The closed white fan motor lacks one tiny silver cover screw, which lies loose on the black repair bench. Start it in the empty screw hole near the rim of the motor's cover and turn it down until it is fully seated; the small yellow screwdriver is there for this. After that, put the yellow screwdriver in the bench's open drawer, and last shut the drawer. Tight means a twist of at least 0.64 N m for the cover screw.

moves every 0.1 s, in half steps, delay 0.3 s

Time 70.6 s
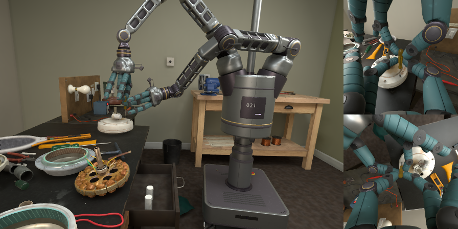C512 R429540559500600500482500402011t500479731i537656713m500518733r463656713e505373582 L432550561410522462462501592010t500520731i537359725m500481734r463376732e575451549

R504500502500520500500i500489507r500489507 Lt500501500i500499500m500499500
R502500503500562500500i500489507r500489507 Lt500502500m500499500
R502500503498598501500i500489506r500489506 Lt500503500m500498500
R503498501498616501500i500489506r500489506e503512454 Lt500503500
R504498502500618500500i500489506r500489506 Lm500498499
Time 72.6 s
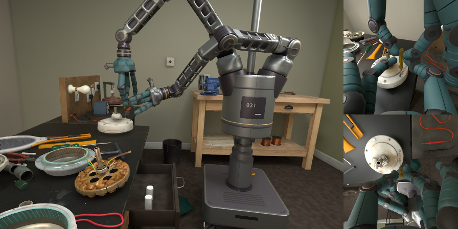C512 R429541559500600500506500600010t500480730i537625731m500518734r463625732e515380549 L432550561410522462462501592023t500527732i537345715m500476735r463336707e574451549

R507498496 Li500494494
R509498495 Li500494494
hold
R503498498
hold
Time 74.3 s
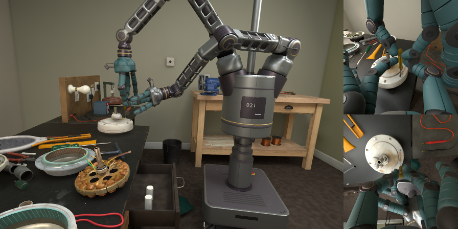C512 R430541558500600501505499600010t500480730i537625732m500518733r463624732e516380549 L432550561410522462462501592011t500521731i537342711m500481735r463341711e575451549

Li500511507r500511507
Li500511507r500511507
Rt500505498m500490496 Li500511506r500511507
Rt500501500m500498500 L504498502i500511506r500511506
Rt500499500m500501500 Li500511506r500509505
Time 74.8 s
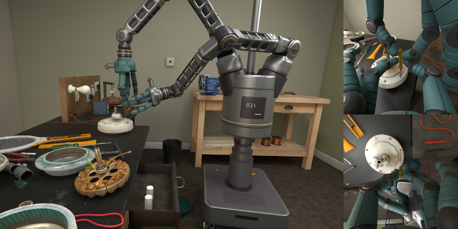C512 R430541558500600500505500600010t500480730i537625732m500518733r463624732e516380549 L432550561410522462462501592011t500521731i537357722m500481734r463357723e575451549

Rt500498500m500501500 Li500509505r500506503
R501498502498482501500t500497500m500501500 Li500508504r500506503
R501496502500438500500m500502500
R499494503499400498500t500498500
R498494504499386498500 Li500502501r500503501
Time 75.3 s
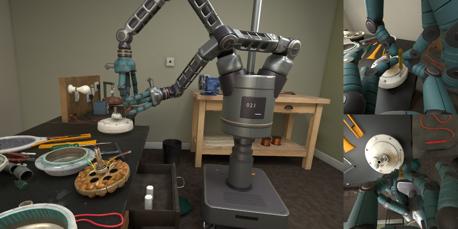C512 R430541558500600500495500600015t500477730i537625732m500520734r463624732e515380550 L432550561410522462462501592011t500521731i537373731m500482734r463371731e574451549

R499496503499384498500m500501499
R501496502500384500500e479498540
R501494502500384500500
R504494502499384498500m500500501
R500494504499386498500
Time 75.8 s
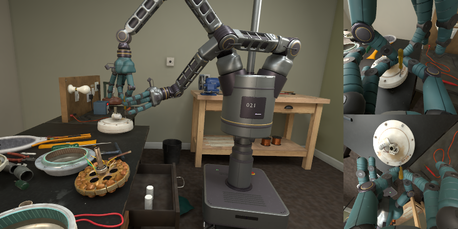C512 R429541558500600500411500545018t500476730i537625732m500522733r463624732e511375562 L432550561410522462462501592011t500521731i537376732m500482734r463375732e575451549

R500494504500386500500i500507497r500507497
R501496502502386499500t500499500i500515492m500501500r500515493
R501494502502388499500i500514493m500501500r500514493 L503498501
R501496502500390500500
R502496503500392500500
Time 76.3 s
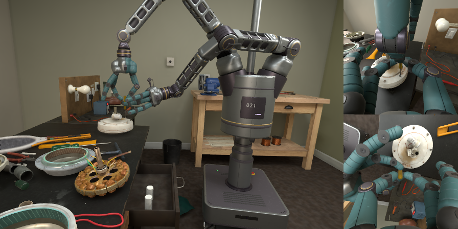C512 R429540558500600500418500442019t500475731i537634728m500523734r463634728e508373574 L432550561410522462462501592011t500521731i537376732m500482734r463375732e575451549

R502496503500402500500
R499496503500440500500t500500501
hold
hold
R503496501
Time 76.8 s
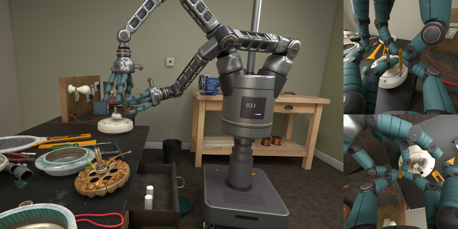C512 R429540558500600500483500402020t500475730i537640725m500523734r463639725e505373582 L432550561410522462462501592011t500521731i537376732m500482734r463375732e575451549

Rt500501501i500524482m500498500r500525482
Rt500503501m500496500
R502498503i500521484r500521484
Rt500504500m500496500
Rt500501500i500502498m500500501
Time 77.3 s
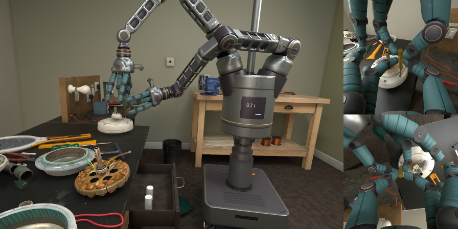C512 R428540558500600500482500402017t500476732i537657713m500522734r463657713e505373582 L432550561410522462462501592011t500521731i537376732m500482734r463375732e574451549

Rt500504498i500498502m500494497r500497502
Rt500508497i500493506m500487495r500490508
Rt500511495i500490508m500482492r500490508
Ri500490508r500490508
Rt500511496i500490508m500483493r500490507 Lt500492497m500513495r500501500
R503498501i500490507r500490507 Lt500498499m500504499r500501500
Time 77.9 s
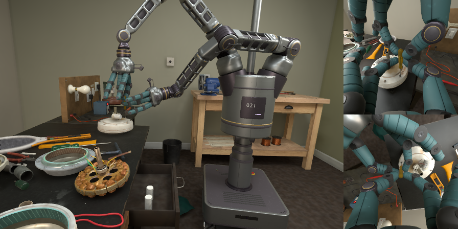C512 R428540558500600500482500402011t500479731i537661710m500519734r463658711e505373582 L432550561410522462462501592011t500521731i537376732m500482734r463375732e574451549

R503500501500510500500i500489507r500489507 Lt500501500m500499500r500499500
R503500501498550501500i500489507r500489507 Lt500502500m500499500r500499500
R504500502498590501500i500489507r500489506 Lt500502500m500498500
R504498502500610500500i500489506r500489506 Lt500503500m500498499
R504498500500612500500i500490505r500489506 Lt500503500m500497499
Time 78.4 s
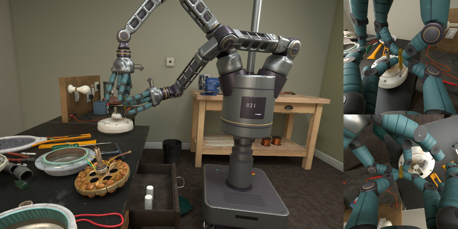C512 R428540558500600500476500403010t500480731i537644722m500518733r463643722e506373581 L432550561410522462462501592014t500522731i537376732m500480735r463375732e575451549

R504498500500614500500i500493503r500491505e504514451
R504498502500616500500i500493503r500492504 L503492501m500499500
R503498501498616501500 Lt500501500i500483492m500499500r500484492
R503498501499616503500 Lt500501500i500478488r500478487
R503498501501618502500i500497501 Li500478487r500476486
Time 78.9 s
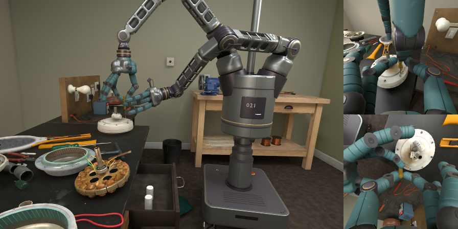C512 R429541558500600500405500469010t500480731i537630730m500518734r463628731e508374571 L432551561410522462462501592020t500525731i537376732m500477734r463375732e574451549

R504498500500618500500 Lt500501500i500479486r500480486
R503498501498616501500 Li500483487r500483487
R503498501499616503500 Li500486489r500488490
R504498500501616502500 L502496503i500492493r500492493
R504498500501610502500e512534437
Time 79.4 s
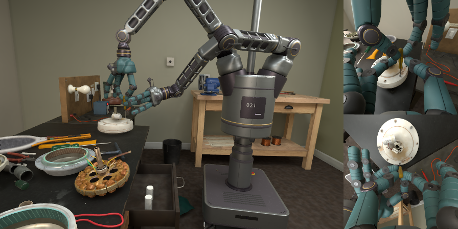C512 R429541558501600500428501569010t500481731i537624732m500519734r463624732e512377559 L432550561410522462461501592022t500526732i537347716m500476734r463347716e575451549

R503498501499574503500
Li500499499
hold
R503498501500498500500 Lt500501500
hold
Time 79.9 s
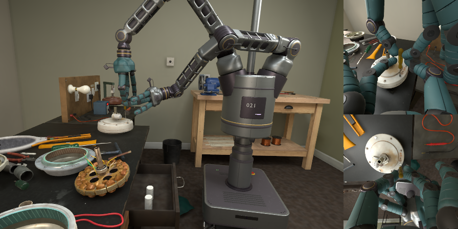C512 R429541558500600500506500600010t500480731i537624732m500519734r463626732e515380549 L432550561410522462462501592022t500526732i537337707m500476734r463336707e575451549

hold
Lt500499501m500501501
Lt500496500m500504500
hold
Lt500495500m500505500
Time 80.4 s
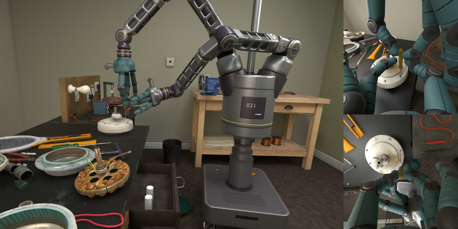C512 R429541558500600500505500600010t500480731i537624732m500519734r463626732e515381549 L432550561410522462462501592022t500527732i537336707m500476734r463336707e575451549

Lt500495500m500504500
Lt500499500m500501500
Lt500496498i500504504m500507497r500504504
Lt500492496i500509508m500514494r500510508
Lt500490495i500510508m500518492r500510508
Li500510508r500510508
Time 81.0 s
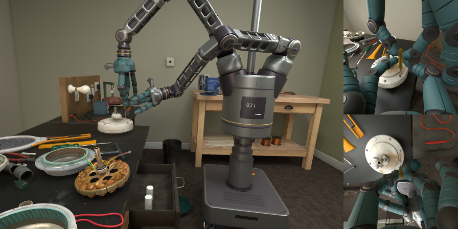C512 R429541558500600500505500600010t500480731i537624732m500519734r463625732e515381549 L432550561410522462462501592014t500522732i537336707m500480735r463336707e575451549

Lt500489496i500510508m500518493r500510507
Li500510507r500510507
Li500511507r500511507
Rt500507497m500486494 Li500511507r500511507
Rt500503499m500494498 Li500511506r500511506
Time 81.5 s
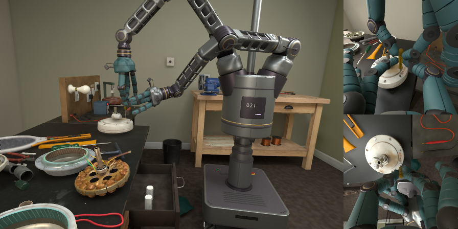C512 R429541558500600500505500600010t500481731i537624732m500519734r463624732e515381549 L432550561410522462462501592011t500521731i537350718m500481734r463351719e575451549

Rt500499500m500501500 L504498502i500511506r500511506
Rm500501500 Li500509505r500511506
R501498502500496500500t500498500m500501500 Li500508504r500510505
R501498502500458500500t500497500m500502500
R501496502500412500500t500496500m500503500
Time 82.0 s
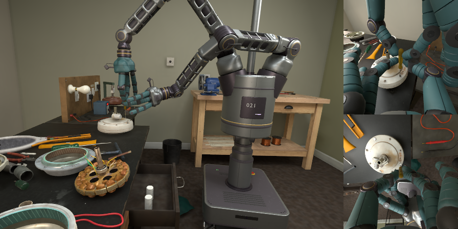C512 R429541558500600500505500600013t500479731i537624732m500521734r463624732e515381549 L432550561410522462462501592011t500521731i537368729m500481734r463369729e574451549

R499494503500386500500t500497500m500503500 Li500504501
R499494503500382500500m500503500
R501496502499384498500
R501496502499386498500m500502500
R502496503499386498500m500499500
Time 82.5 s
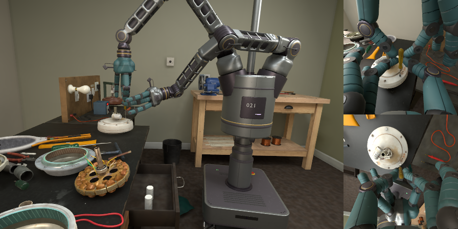C512 R429541558500600500444500583018t500476731i537624732m500522734r463624732e512377559 L432550562410522462462501592011t500521731i537375732m500482734r463375732e574451549

R502494503500384500500
R500494504500384500500
R499494503500386500500
R499496503502388499500
R501494502502390499500t500501500
